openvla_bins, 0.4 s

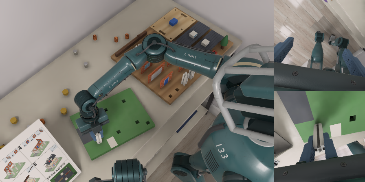R -154 177 1114, 10 68 73, 87 -42 28, 19. L -21 299 820, 0 54 84, 18 -83 53, 110. Base. Camera 1114, 0 -54 -84

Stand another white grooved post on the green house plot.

128 130 131 128 128 128 1 128 128 128 128 128 128 255 128 128 128
